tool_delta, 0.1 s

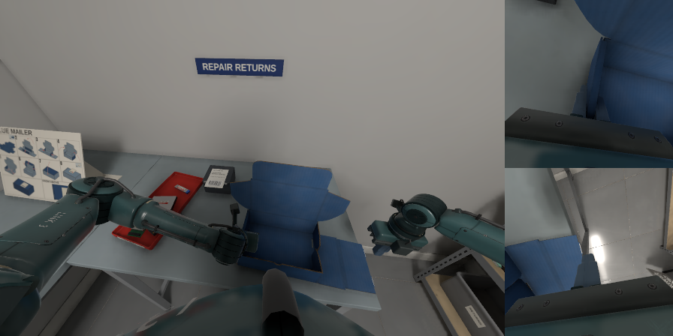R 386 527 231, -1 100 1, 98 1 -19, 0. L -27 547 293, 13 82 56, 98 -1 -20, 9. Base. Head 7 40. Camera 579, 0 64 76, 100 0 0

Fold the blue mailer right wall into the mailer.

R500500501500500500502 L498498507500504499498 B500500500
